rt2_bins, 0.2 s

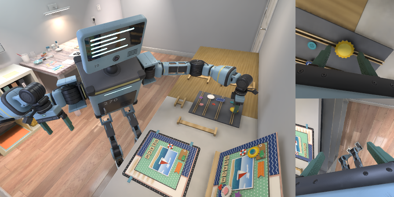R 302 -338 246, 21 13 -97, -48 -85 -22, 110. L 486 677 42, 0 0 -100, 67 -74 0, 68. Base. Camera 958 -168 819, -71 32 -63, 46 89 -7

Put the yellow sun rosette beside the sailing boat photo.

0 128 128 128 128 128 128 0 128 128 121 128 128 128 98 128 128 128
